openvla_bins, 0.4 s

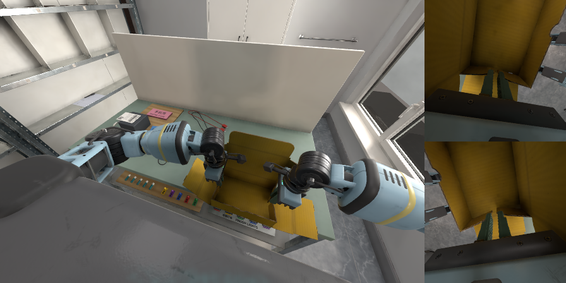R 223 204 511, -14 65 75, 34 -68 65, 13. L 30 155 559, 14 73 67, -34 67 -66, 11. Base. Camera 1426, 0 -70 -71

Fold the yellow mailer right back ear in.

128 128 128 128 128 128 30 125 115 111 125 125 122 28 128 128 128
